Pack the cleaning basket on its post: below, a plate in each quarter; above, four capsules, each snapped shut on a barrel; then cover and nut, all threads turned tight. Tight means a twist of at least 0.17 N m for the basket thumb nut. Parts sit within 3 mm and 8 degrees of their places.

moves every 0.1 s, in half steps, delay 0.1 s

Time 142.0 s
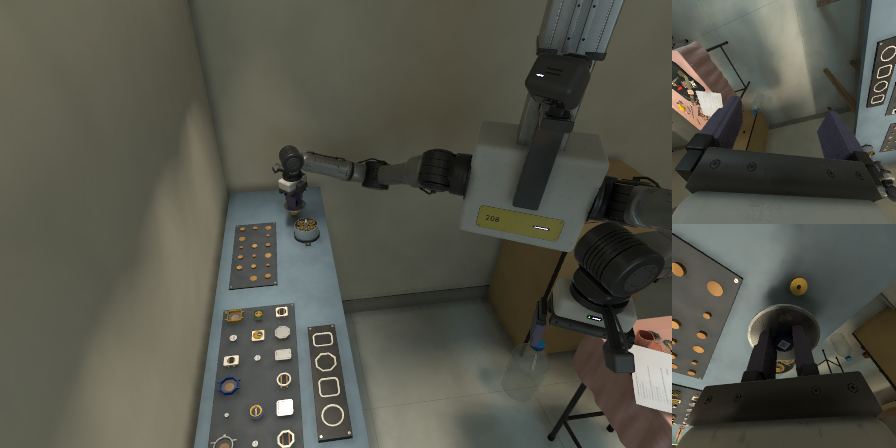C537 R458709552499600501561500579023e533690576 L586637348500600500407500536094e663603375

R545502425498500498500e509496509
R532500446e502502500
R518502471
R507502488
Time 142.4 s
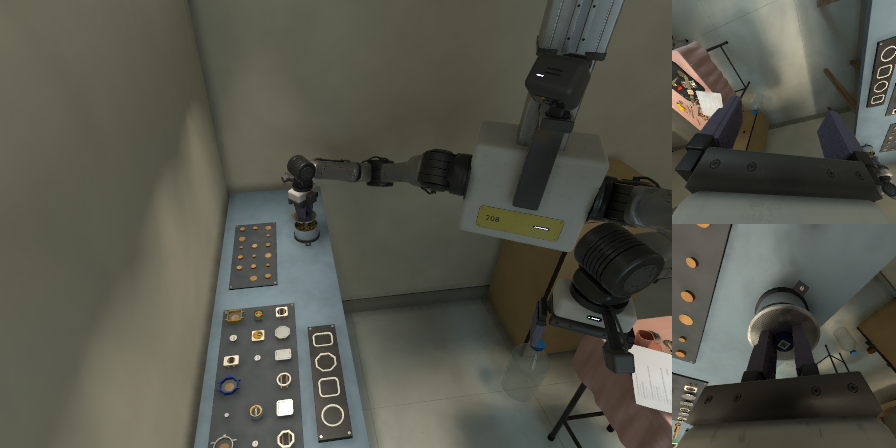C537 R466709540500600501561500579023e534689577 L586637348500600500407500536094e663603375

hold
R500500498
hold
hold
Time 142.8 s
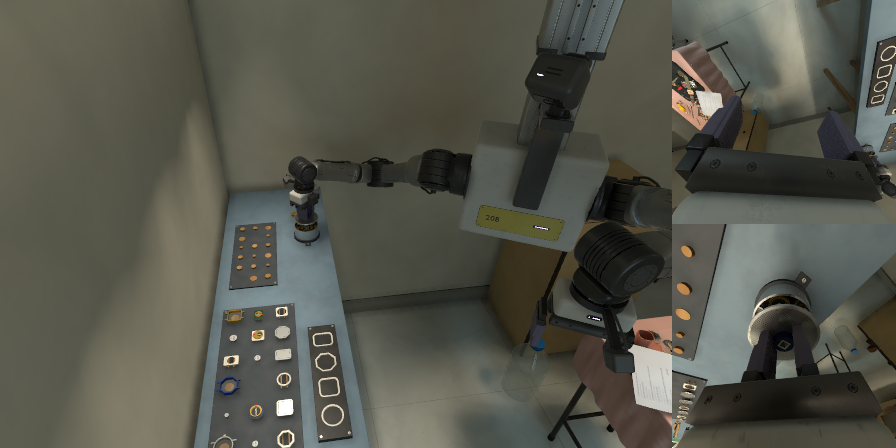C537 R467710538500600500562500579023e534690576 L586637348500600500407500536094e663603375

hold
R498502500
R498506500
R498512500
R500514500
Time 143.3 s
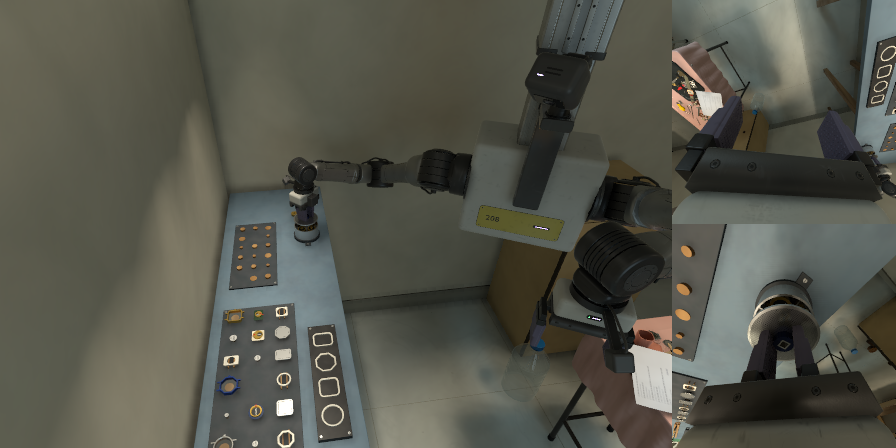C537 R467711538500600500562500579023e534690576 L586637348500600500407500536094e663603375

R500514500
R500516500
R500518500
R500518500500500500510
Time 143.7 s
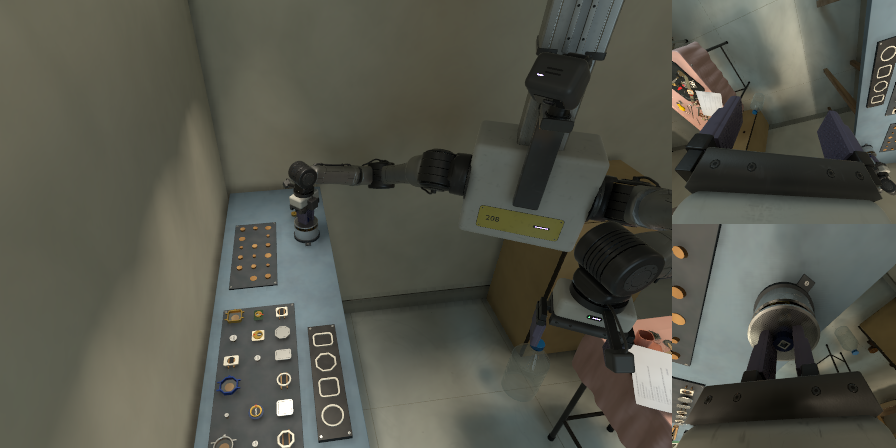C537 R467714538500600500562500579023e535691576 L586637348500600500407500536094e663603375

R500514500
R500510500
hold
R500502500500500500503
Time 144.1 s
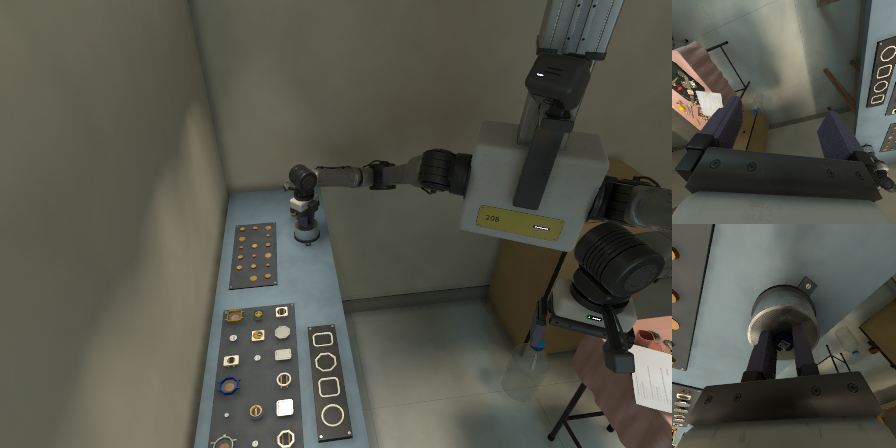C537 R467717538500600500562500579025e536692575 L586637348500600500407500536094e663603375

hold
hold
hold
hold
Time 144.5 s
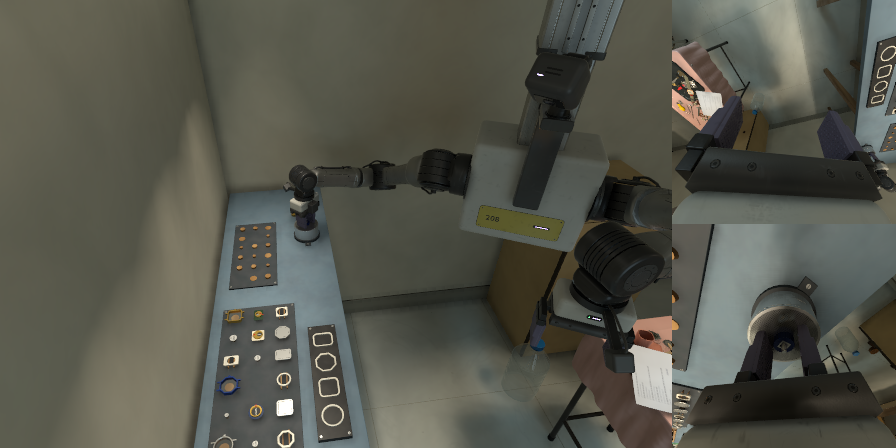C537 R467717538500600500562500579026e536692575 L586637348500600500407500536094e663603375

hold
hold
R500490500
R498478502500500500506
R493466510
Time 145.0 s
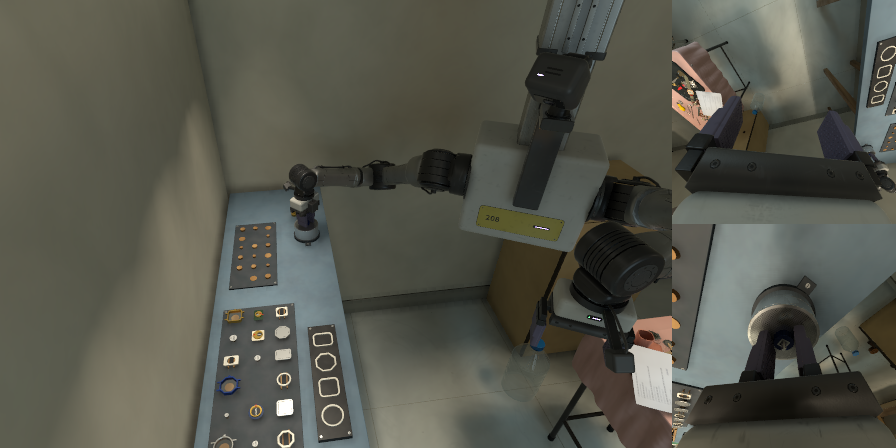C537 R467716538500600500562500579026e536692576 L586637348500600500407500536094e663603375

R488460523
R479472549
R467488570
R461498584
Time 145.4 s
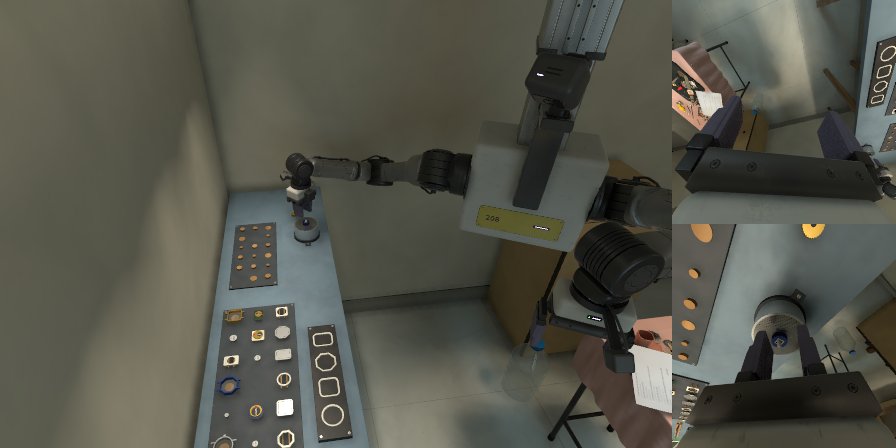C537 R463709546500600500562500579032e534688577 L586637348500600500407500536094e663603375

R458502587
R463516582
R469534570502498502500
R481552545
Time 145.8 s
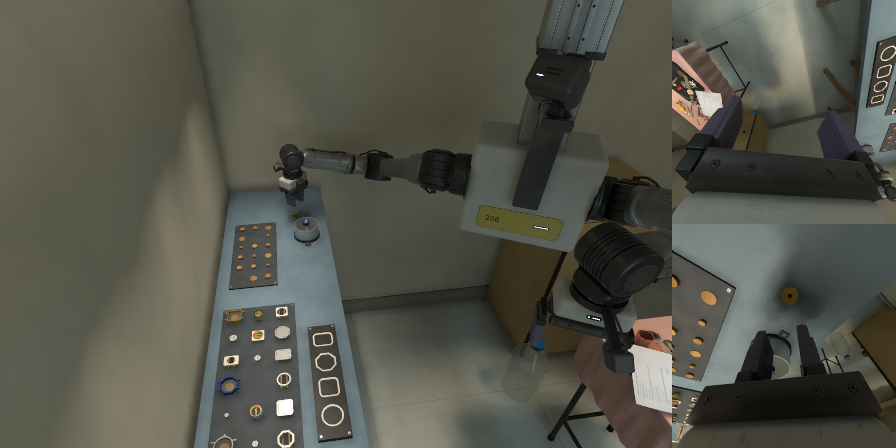C537 R454712565500600500561500579032e533684579 L586637348500600500407500536094e663603375

R491562521
R498550506500500500500
R500530500
R500512500
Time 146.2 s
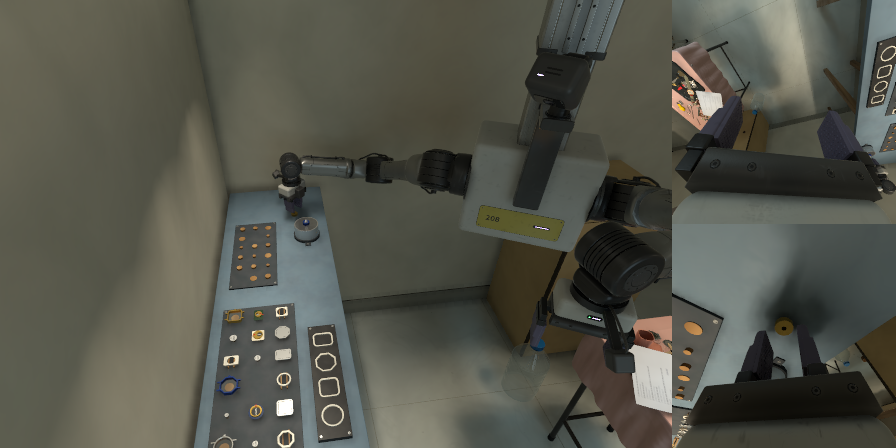C537 R453723568500600500561500579032e534687578 L586637348500600500407500536094e663603375

hold
hold
R500514500
R500526500
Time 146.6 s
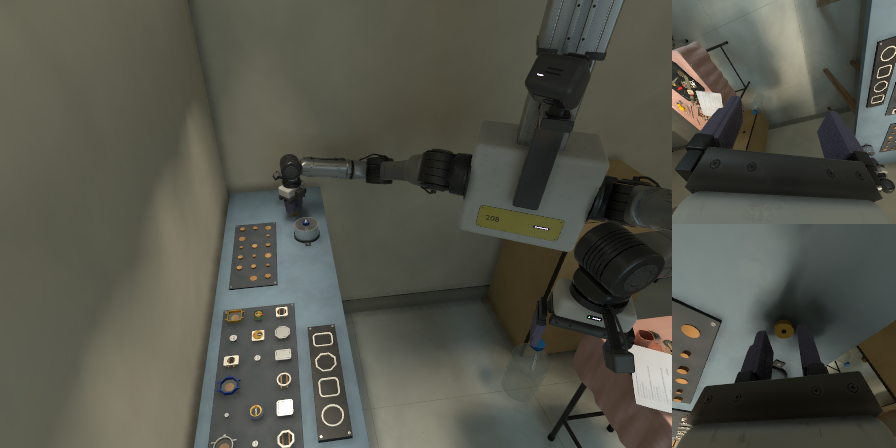C537 R453723568500600500561500579032e534687578 L586637348500600500407500536094e663603375

R502526500
R500520500500500500486
R500512500
R500506500
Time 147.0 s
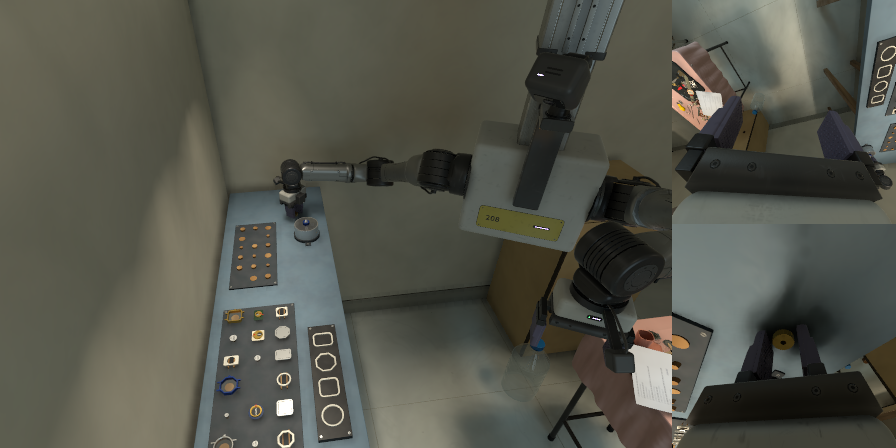C537 R453729568500600500561500579032e534689577 L586637348500600500407500536094e663603375

hold
hold
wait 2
R500492500
R500478500500498500500
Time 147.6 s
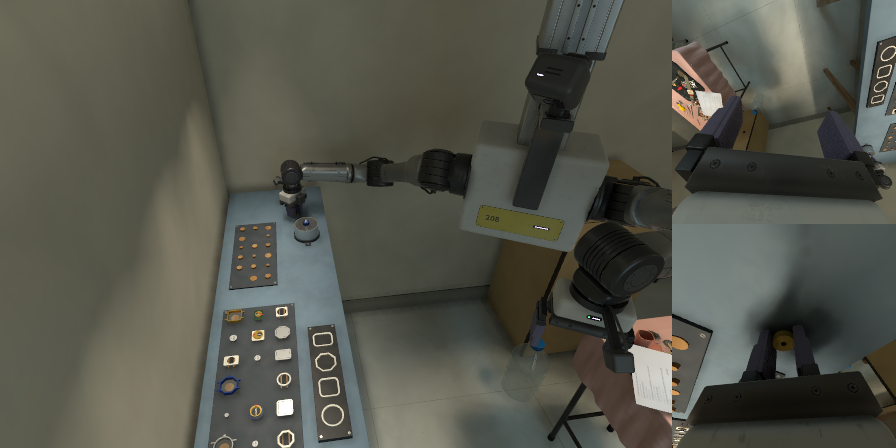C537 R453728568500600500561500579024e534689577 L586637348500600500407500536094e663603375

R500450498500490500500
R503430492500476500500
R510426475500444500500e499456522
R519436455500414500500
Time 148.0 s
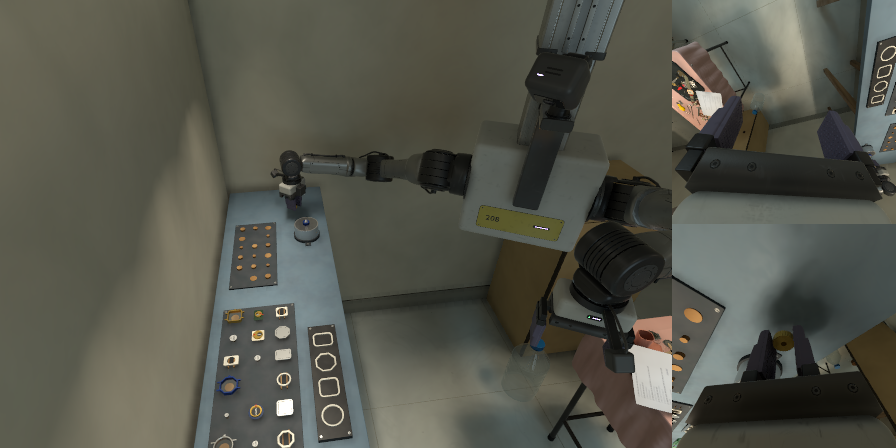C537 R454717567500600500549500587024e534685579 L586637348500600500407500536094e663603375

R528460442500402498500e503486508
R532484434500400498500e504508498
R533496430498398500500
R533500430498396500500
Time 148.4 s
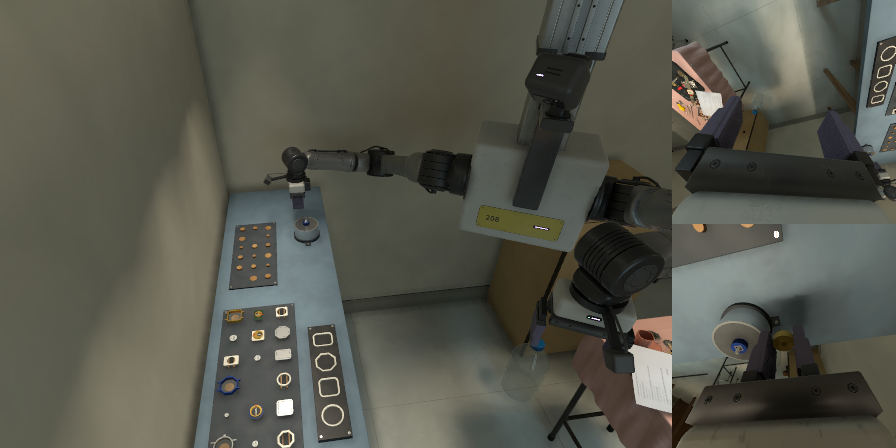C537 R460710553500600501477499597024e535681581 L586637348500600500407500536094e663603375

R530500434500398498500e498508496
R526500440500402498500e494510494
R519500457498420500500
R509500479500446500500
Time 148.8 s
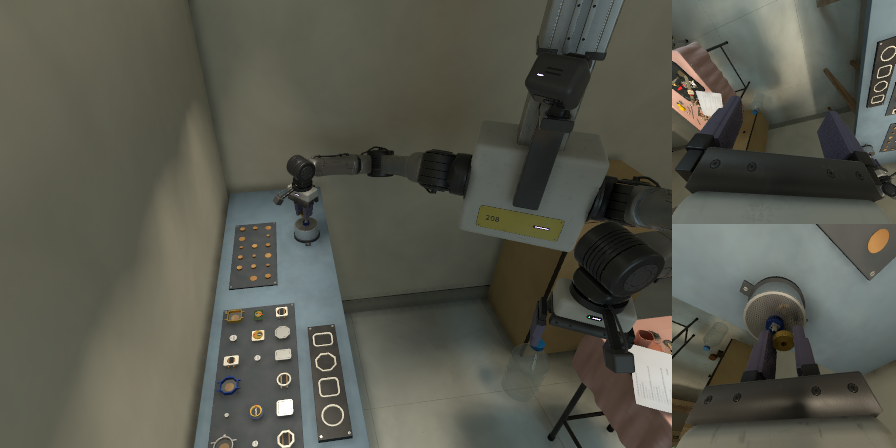C537 R466710539500600500413500550024e534680581 L586637348500600500407500536094e663603375

R504500494500472500500
R500500498500490500500
hold
R500500500500500500500
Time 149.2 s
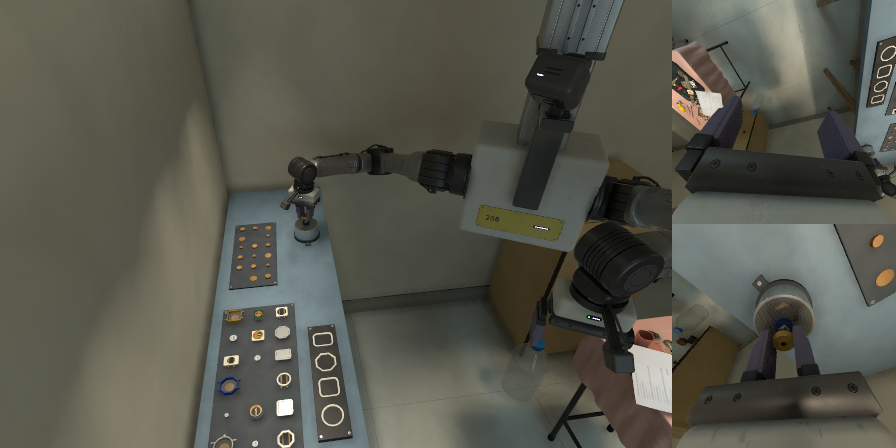C537 R467710538500600500408500538024e534679582 L586637348500600500407500536094e663603375

hold
hold
R500504500
R500506502
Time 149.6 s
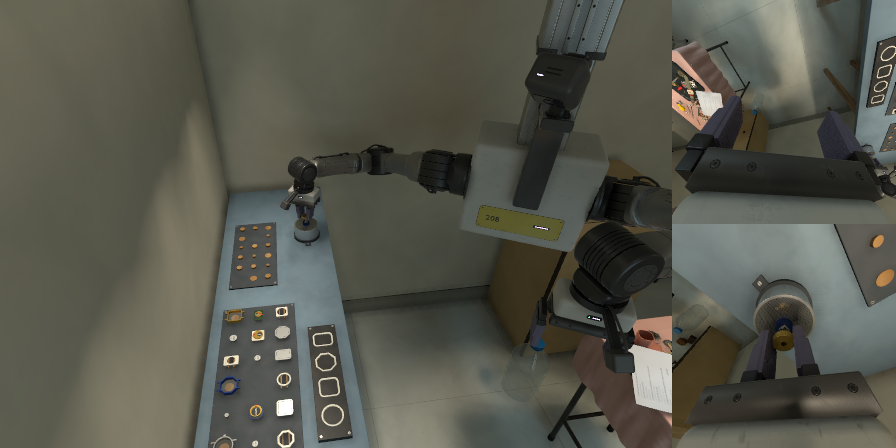C537 R467710538500600500408500538024e534679582 L586637348500600500407500536094e663603375

R500508502
R500510500
R500510500e500512494
R500510500500500500490e503520492
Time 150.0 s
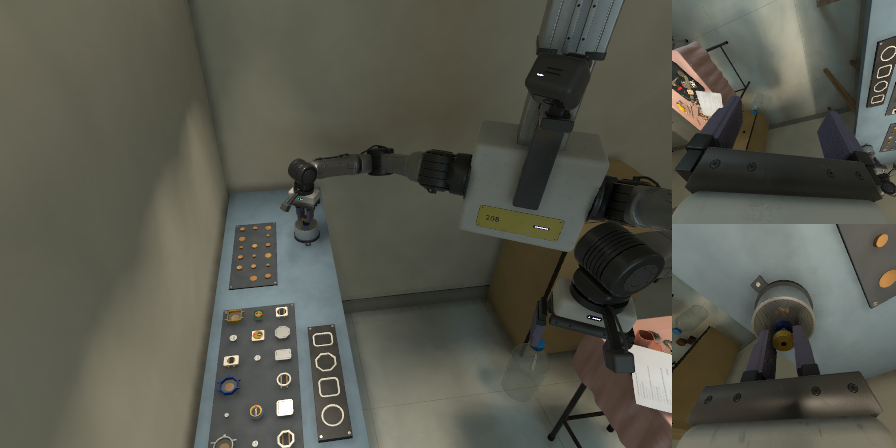C537 R467712538500600500408500538024e535679582 L586637348500600500407500536094e663603375

R500508500e502516494
R500506500
hold
hold
hold
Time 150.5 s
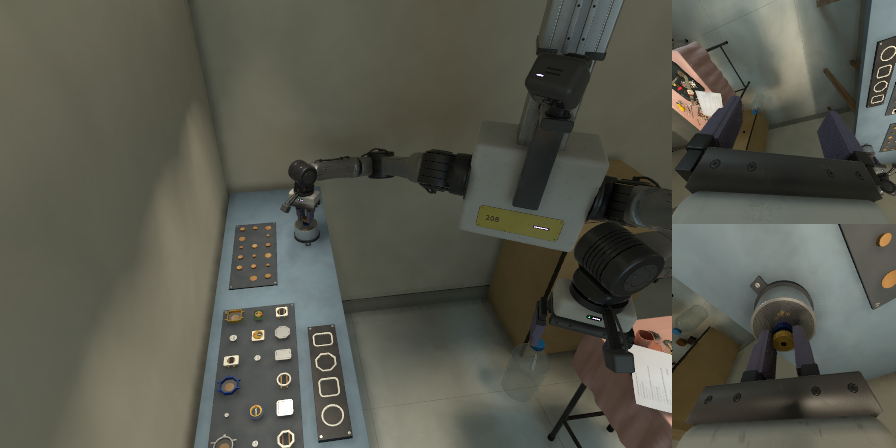C537 R467713538500600500408500538024e535682581 L586637348500600500407500536094e663603375

hold
R500506500500546500500
R500506500500592500500
R498506500500610500500
R498506500500612500500
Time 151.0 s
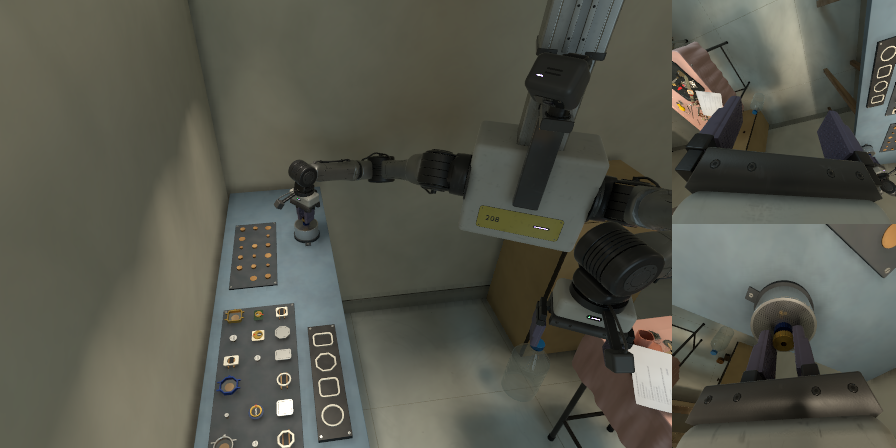C537 R467713538500600500432500573024e535686579 L586637348500600500407500536094e663603375

R498506500500612500500e503524486
R498506500500612500500e502510494
R498506502500612500500e500502498
R498506502502612500500e502500502
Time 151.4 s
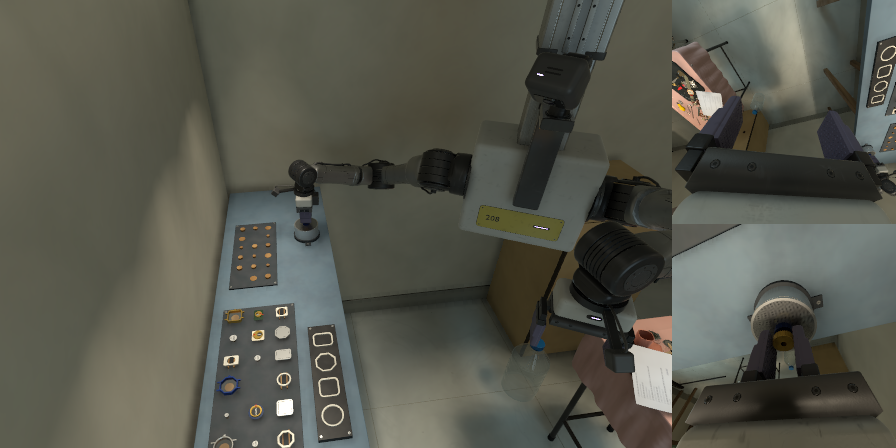C537 R467713538501600500509500600024e535691575 L586637348500600500407500536094e663603375

R498506502502612500500e502504498
R498506502502612502500e502500502
R498506502502612500500e502502500
R498506504500610500500e502502500
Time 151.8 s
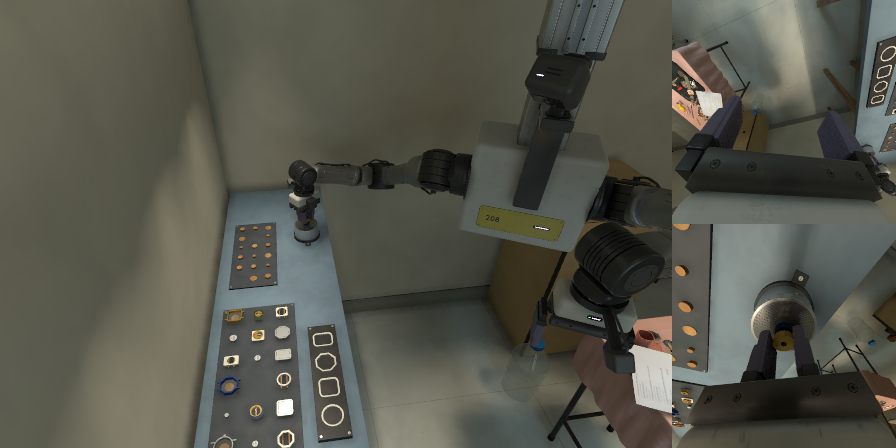C537 R467713538500600500580500560024e535691576 L586637348500600500407500536094e663603375

R498506504500612500500e502498502
R500506504502612500500e502504498
R500506504502612500500e503516490
R500506504502610500500e502510494
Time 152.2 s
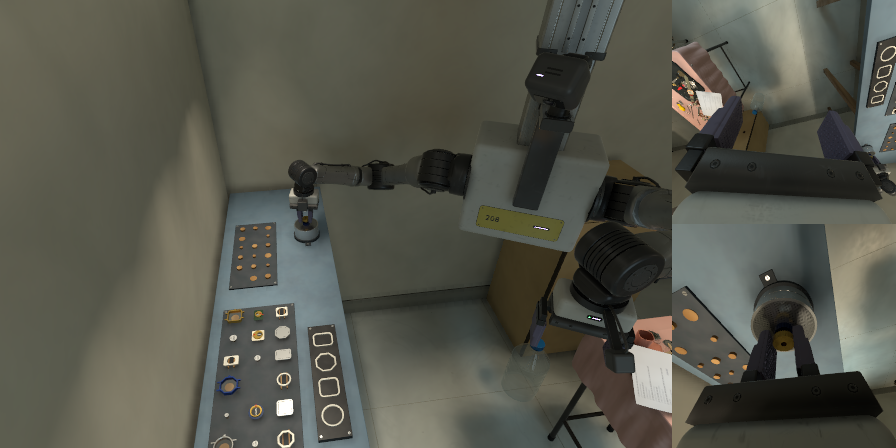C537 R467713538500600500596500472024e535693574 L586637348500600500407500536094e663603375

R500506504502590500500
R502506504502564500510
R502506502502536500507e503512492
R502506502500516500500
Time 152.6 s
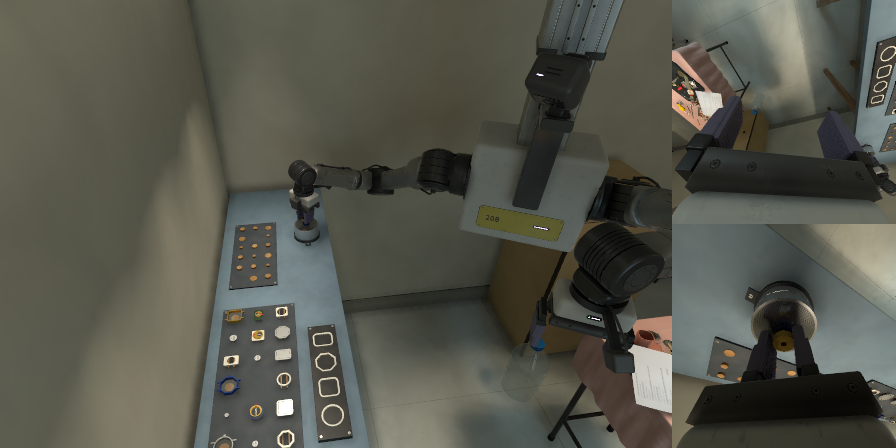C537 R467713538500600500572500430024e535696573 L586637348500600500407500536094e663603375

hold
hold
hold
hold
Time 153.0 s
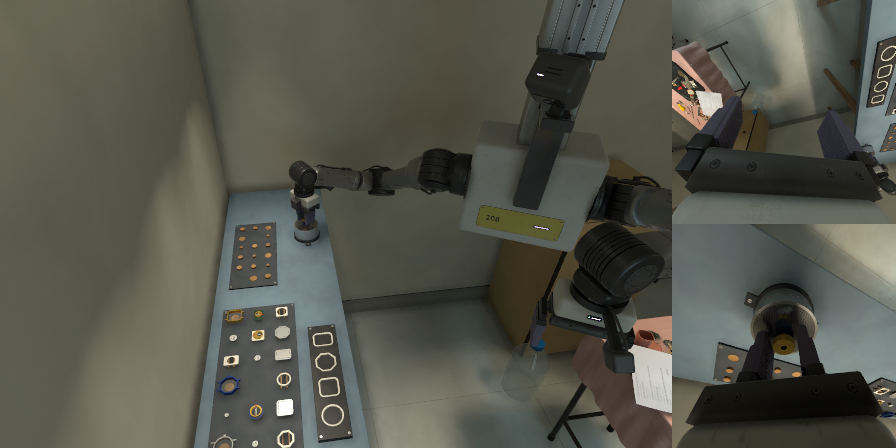C537 R467714538500600500569500428031e535696572 L586637348500600500407500536094e663603375

hold
hold
R500500500500456500500
R500500500500410500500
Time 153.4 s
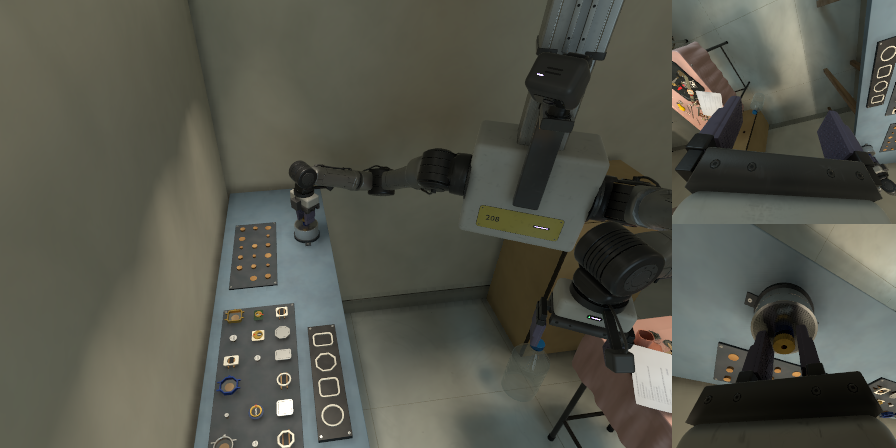C537 R467714538500600500578500437031e535695573 L586637348500600500407500536094e663603375

R500498502500394500500e498452530
R500500500500394500500
R500500500500394500500
R500500500500394500500
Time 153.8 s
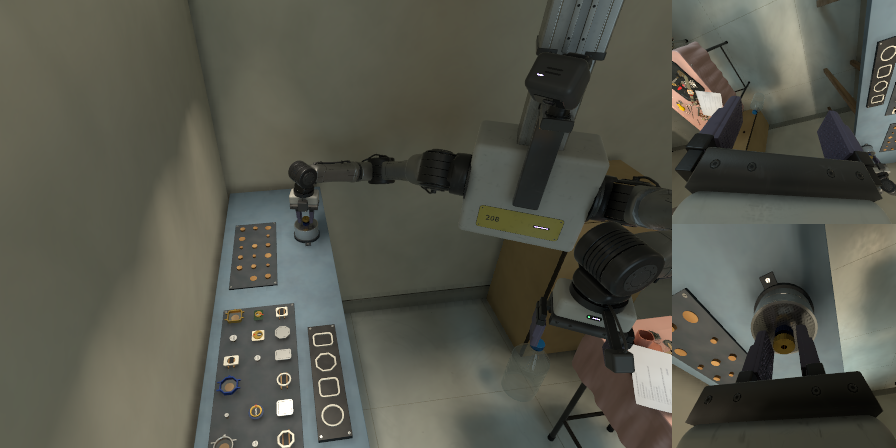C537 R467713538500600500599500513031e535685579 L586637348500600500407500536094e663603375

R500500500500392500500e499484508
R500500500500392500500
R500500500498394500500e500502498
R500500500500394498500e500502500
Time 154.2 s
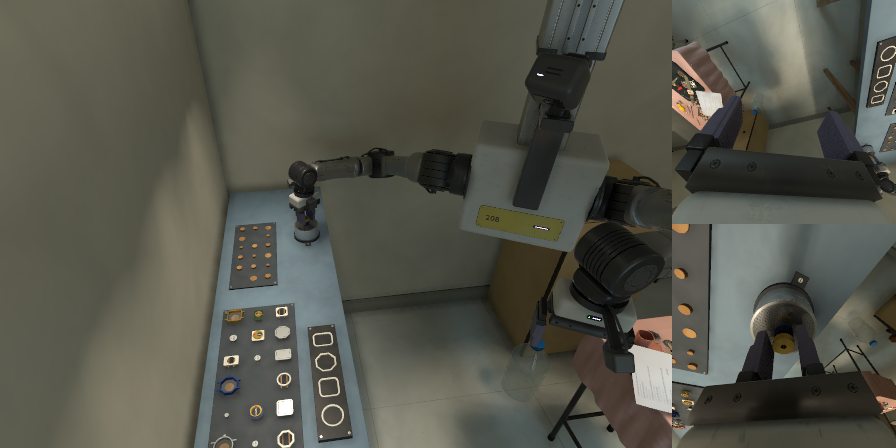C537 R467713538500600500567500575031e535682581 L586637348500600500407500536094e663603375

R500500500500394500500e498508496
R500500500500392500500
R500500500500392500500e500504498
R500500500500394500500
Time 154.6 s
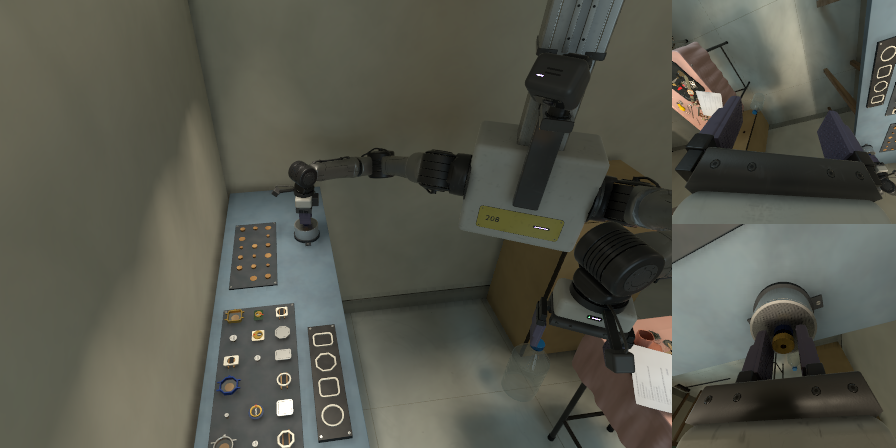C537 R467713538500600500482500598031e535682581 L586637348500600500407500536094e663603375

R500500498500394500500e500500500
R500500500500394500500e498500498
R500500500500392500500e500504498
R500500500500394500500e500498500
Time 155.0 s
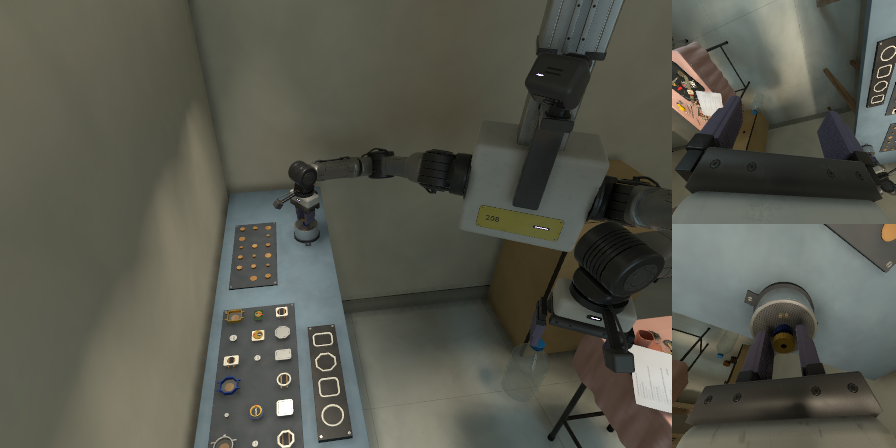C537 R467713538500600500423500563031e535682581 L586637348500600500407500536094e663603375

R500500500500394500500e498502498
R500500500500394500500e500500500
R500500500500392500500e500504498
R500500500500392500500e500500500
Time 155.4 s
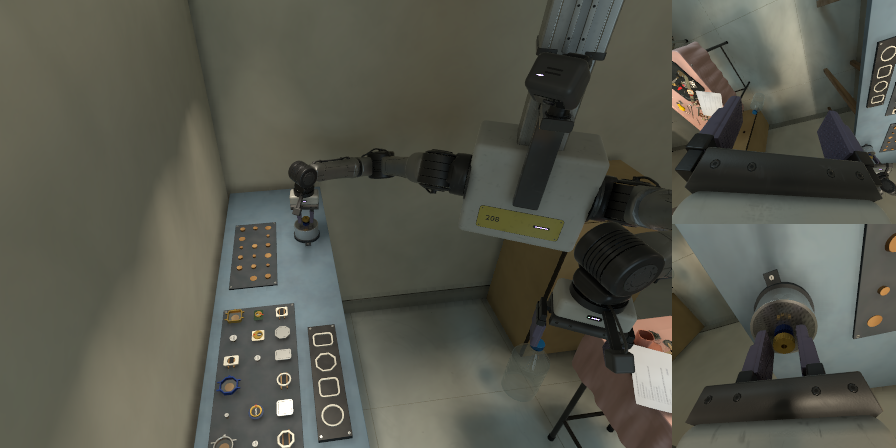C537 R467713538500600500403500477031e535682580 L586637348500600500407500536094e663603375

R500500500500394500500e500502500
R500500500500394500500e498498500
R500500500500392500500e500502498
R500500500500394500500e500500500
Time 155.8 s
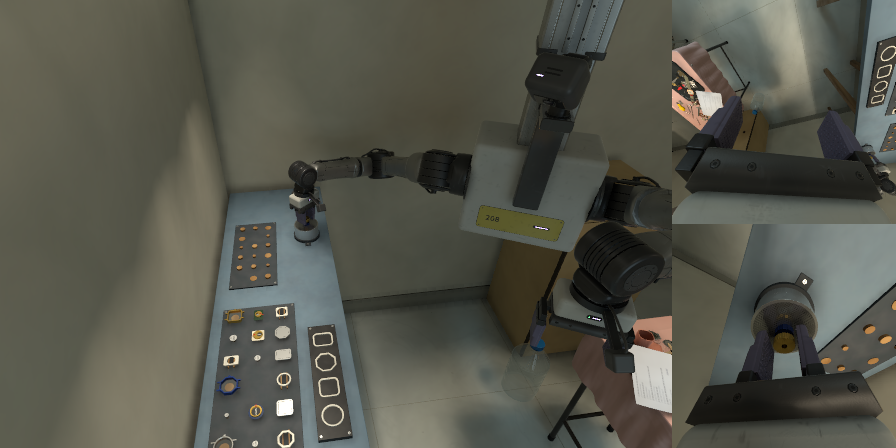C537 R467713538500600500441500419031e535682581 L586637348500600500407500536094e663603375

R500500500500394500500
R500500500500398500482e500496502
R500500502500420500500e500508496
R500502500500448500500
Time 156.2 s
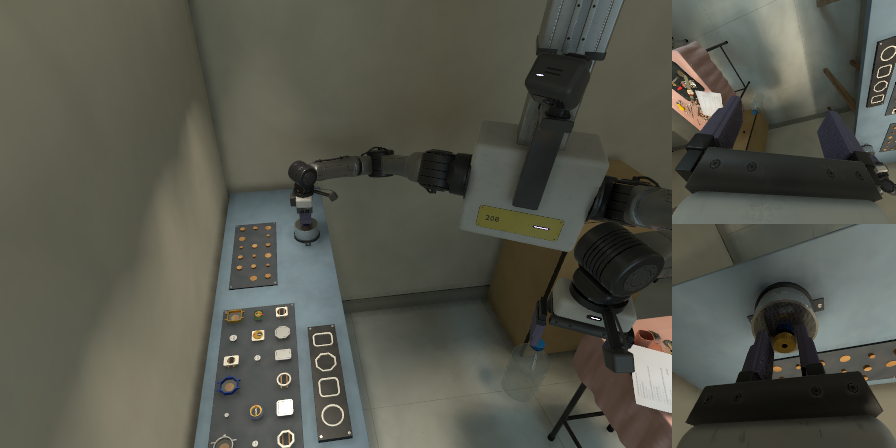C537 R467713538500600500514500401031e535681581 L586637348500600500407500536094e663603375

R500500500500474500500
hold
hold
hold
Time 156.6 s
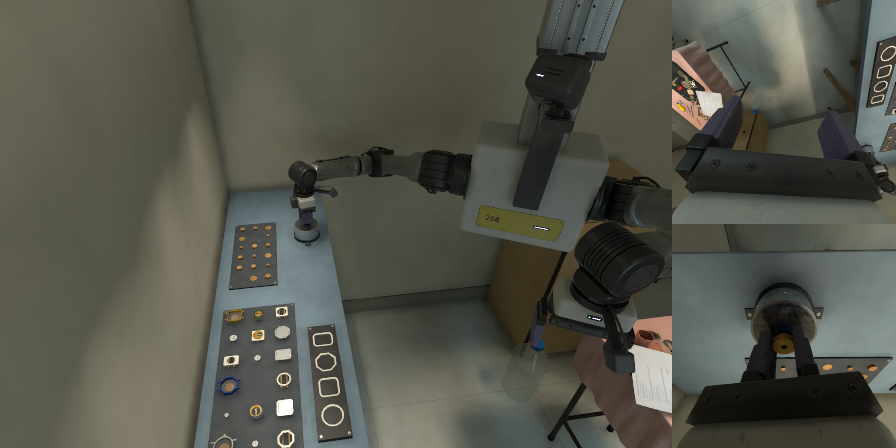C537 R467714538500600500530500405023e535681581 L586637348500600500407500536094e663603375

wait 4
R500498502
hold
hold
R500498502500544500500
R498498502500590500500
R498498502500606500500e501542478
R498498502500604500500
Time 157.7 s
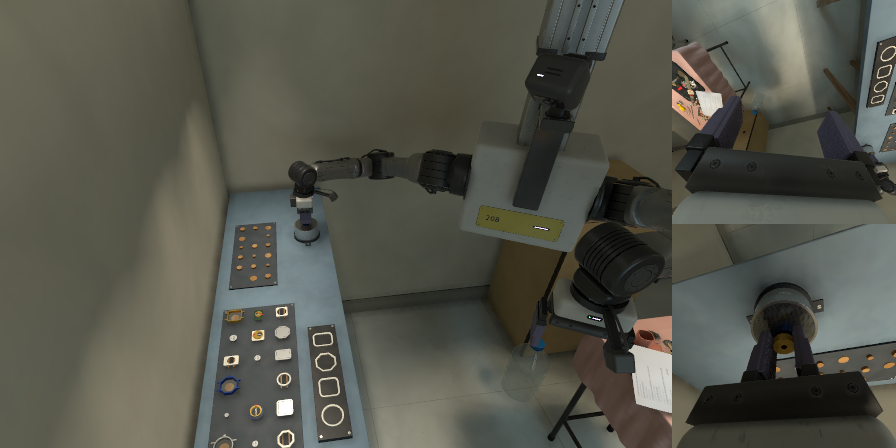C537 R467714538500600500498500400023e535684580 L586637348500600500407500536094e663603375

R500498502500606500500
R500498502500606500500e501520488
R500498502500606500500e498508494
R500498502500604500500e498500500
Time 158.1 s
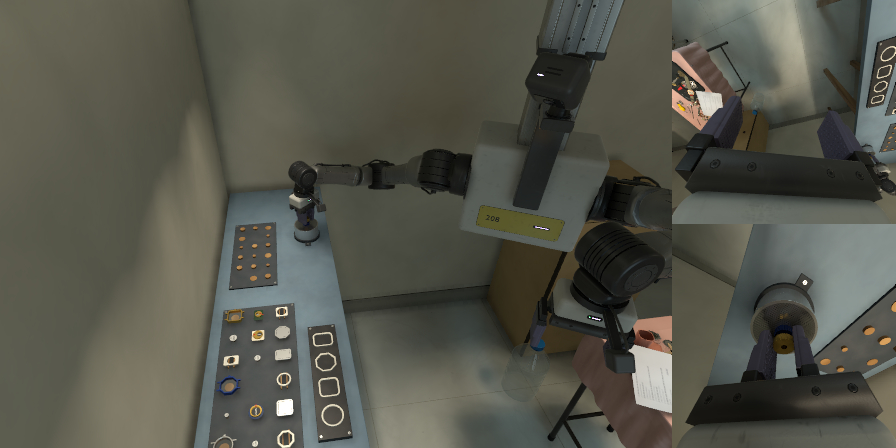C537 R467714538500600500420500440023e535692575 L586637348500600500407500536094e663603375

R500498502502606500500e500494504
R500498502502606500500e500498500
R500498502500604500500e500494504
R500496502500606500500
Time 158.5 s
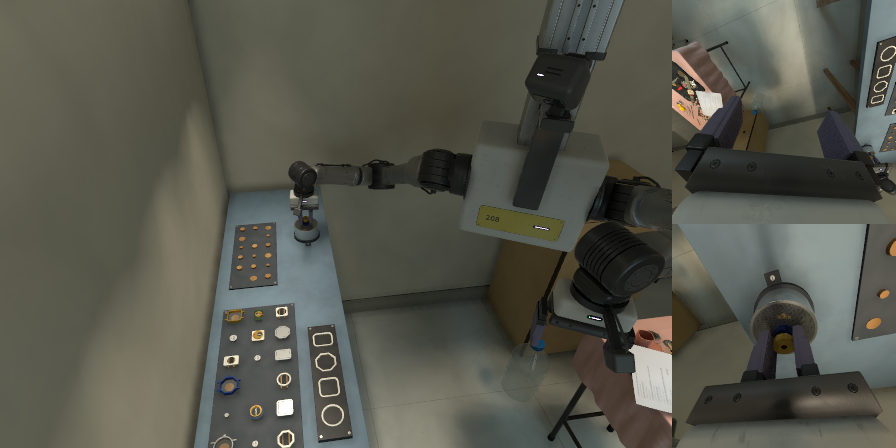C537 R467714538500600500400500505023e535692575 L586637348500600500407500536094e663603375

R500496504500606500500e498500500
R500496502500606500500e500496502
R500496502502604500500e500494502
R500496502502606500500e500494502
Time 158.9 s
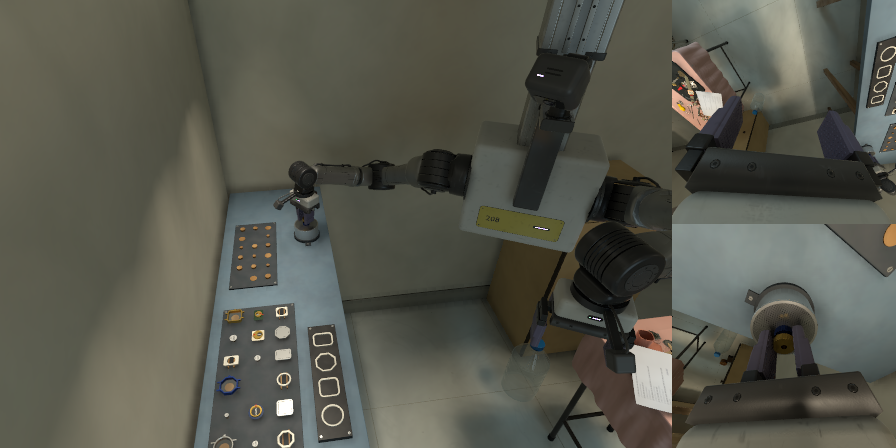C537 R467714538500600500434500575023e535692575 L586637348500600500407500536094e663603375

R500496502500606500500e498498500
R500496502500606500500e498494504
R500496502500606500500e498496502
R500496502500604500500e498496502
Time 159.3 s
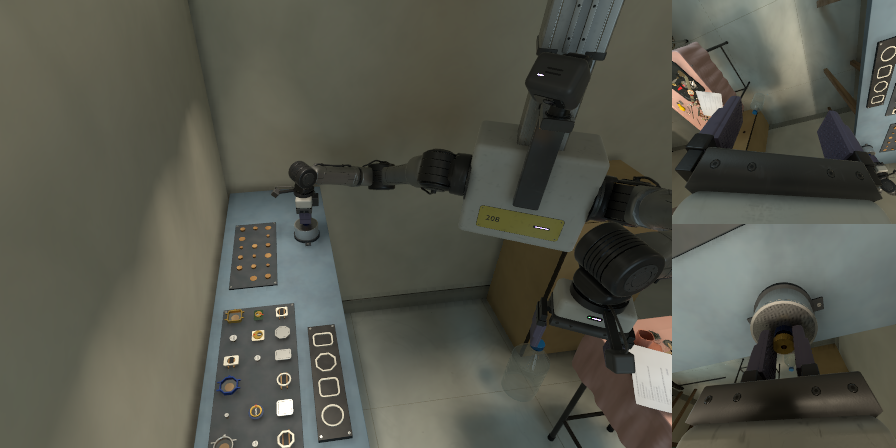C537 R467714538500600500509500600023e535691576 L586637348500600500407500536094e663603375

R500496502500606500500e498504496
R500496502500604500500e498502498
R500496502500604500500e498496502
R500496502500606500500e498498500
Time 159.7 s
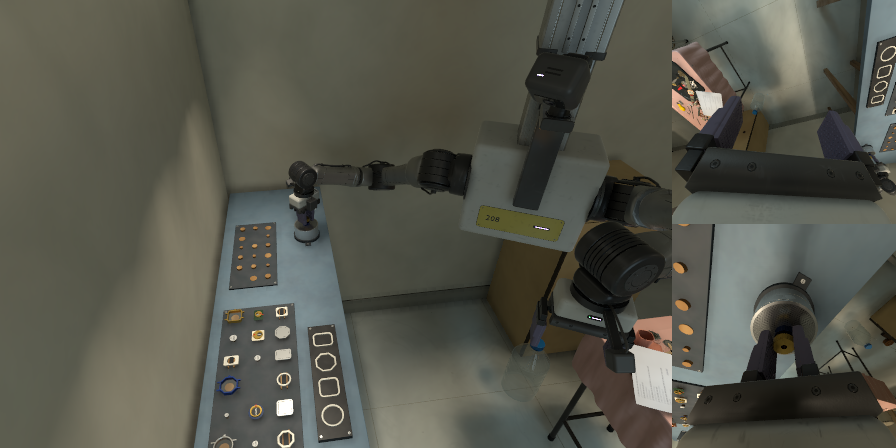C537 R467714538500600500583500556023e535692575 L586637348500600500407500536094e663603375

R500496502500606500500e498494502
R500496502500606500500e498504496
R500496502500606500500e498502498
R500496502500602500500e498508494
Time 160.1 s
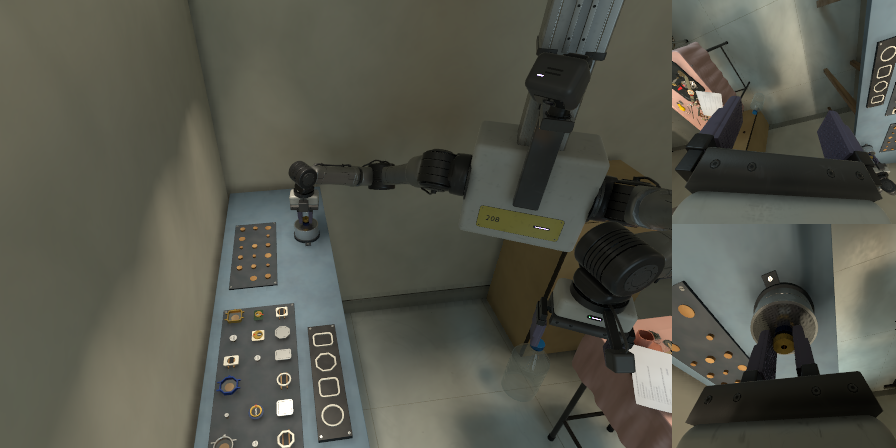C537 R467714538500600500599500489023e535692575 L586637348500600500407500536094e663603375

R500496502500584500500
R500496502500562500510
R500496502500536500507
R500496502500514500500
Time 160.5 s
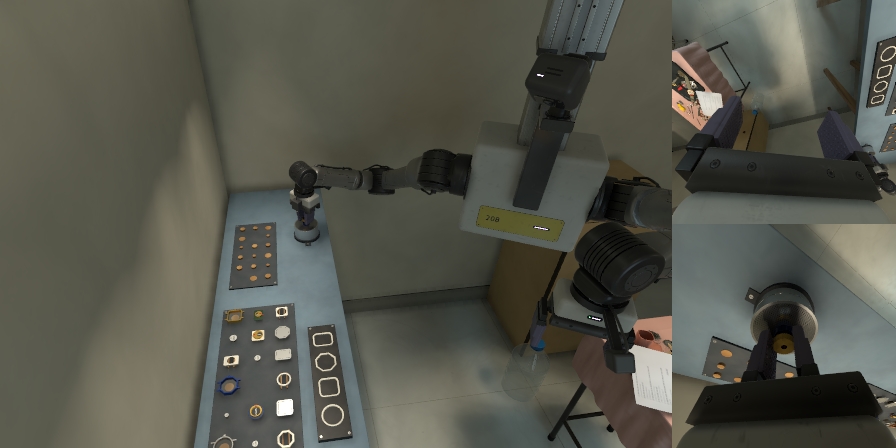C537 R467714538500600500573500432023e535696573 L586637348500600500407500536094e663603375

hold
hold
hold
hold
